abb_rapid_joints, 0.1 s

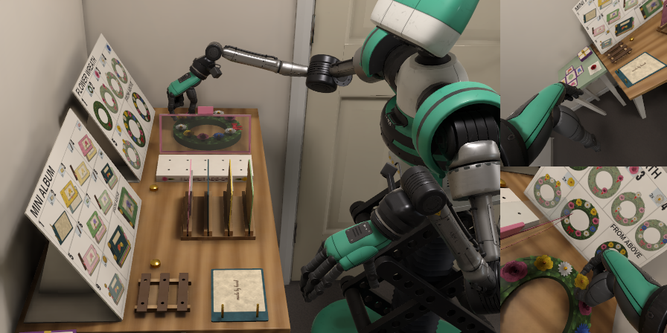R joints 43 50 -11 68 62 -66 -22, 607 -485 50, 1 1 -100, 98 17 1, 17, tips 15 24 124, 16 65 126, 7 45 63, -10 43 56, -22 42 51. L joints 3 43 53 126 63 -107 -4, 360 473 206, 0 0 -100, -100 0 0, 96, tips 15 12 123, 21 -106 124, 4 -106 125, -13 -107 122, -28 -104 102. Torso joints 209. Base. Camera 630 1263 924, -12 -85 -52, -99 12 3
T_ROB_R: MoveAbsJ [43.2,49.8,-10.9,68.1,61.7,-66.1,-21.6], vmax, fine, tool0;
T_ROB_R: g_MoveTo 16.6;
T_ROB_R: Set_thumb [15.1,23.6,124.0];
T_ROB_R: Set_index [15.6,65.2,125.5];
T_ROB_R: Set_middle [6.6,45.1,63.1];
T_ROB_R: Set_ring [-9.9,42.8,55.9];
T_ROB_R: Set_little [-21.8,41.7,51.0];
T_ROB_L: MoveAbsJ [2.8,43.2,52.7,125.7,62.6,-106.7,-4.3], vmax, fine, tool0;
T_ROB_L: g_MoveTo 96.0;
T_ROB_L: Set_thumb [15.0,12.0,123.1];
T_ROB_L: Set_index [21.1,-105.6,124.2];
T_ROB_L: Set_middle [4.0,-106.2,125.3];
T_ROB_L: Set_ring [-12.6,-106.9,121.5];
T_ROB_L: Set_little [-28.2,-104.4,102.2];
Set_torso [209.2];
Set_base [0.0,0.0,0.0];

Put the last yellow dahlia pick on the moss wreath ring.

T_ROB_R: MoveAbsJ [42.6,49.7,-10.8,67.9,61.7,-65.5,-21.8], vmax, fine, tool0;
T_ROB_R: g_MoveTo 1.1;
T_ROB_R: Set_thumb [15.9,35.0,121.5];
T_ROB_R: Set_index [17.0,52.5,121.7];
T_ROB_R: Set_middle [6.6,45.0,63.2];
T_ROB_R: Set_ring [-10.1,42.2,56.1];
T_ROB_R: Set_little [-21.0,40.8,51.5];
